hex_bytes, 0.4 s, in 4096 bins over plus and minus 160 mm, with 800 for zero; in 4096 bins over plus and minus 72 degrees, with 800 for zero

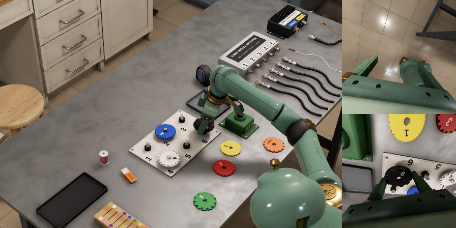R 134 1271 1401, -26 96 7, -26 0 -97, 69. L -75 1340 595, 0 100 0, 50 0 87, 110. Camera 2121, 1 66 75, 100 -2 0

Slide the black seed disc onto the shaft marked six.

8027F58538047FA7FE779800800800800800800000
